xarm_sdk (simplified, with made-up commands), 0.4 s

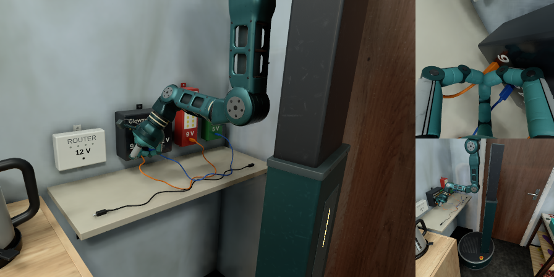R 438 8 88, 59 -14 -79, 18 -94 30, 1, tips 0 -10 136, 5 3 133, -9 5 136. Base. Camera -286 631 433, 56 -78 -29, -80 -59 5
arm.set_servo_cartesian([437.9, 8.5, 87.8, 159.0, -32.1, 22.3])
arm.set_gripper_position(8)
arm.move_thumb(0.0, -10.4, 135.5)
arm.move_index(5.4, 3.1, 133.2)
arm.move_middle(-8.9, 5.2, 135.7)
base.move(0.0, 0.0, 0.0)

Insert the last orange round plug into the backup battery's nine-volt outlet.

arm.set_servo_cartesian([434.9, 8.7, 88.1, 159.1, -32.0, 22.3])
arm.set_gripper_position(151)
arm.move_thumb(0.0, -22.4, 136.3)
arm.move_index(17.5, 10.1, 136.1)
arm.move_middle(-19.1, 11.3, 135.7)
base.move(-0.1, 0.0, 0.0)
